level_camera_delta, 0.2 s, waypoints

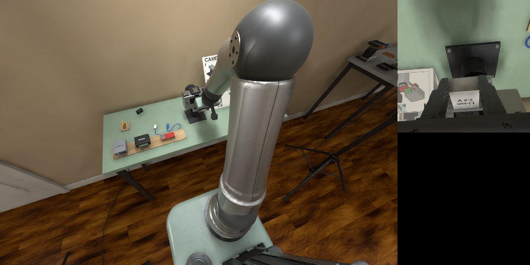R 25 550 557, -15 89 42, -94 0 -34, 37. Base. Camera 665, 0 81 59, 100 0 0

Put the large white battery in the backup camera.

R498500505500500500490 B500500500
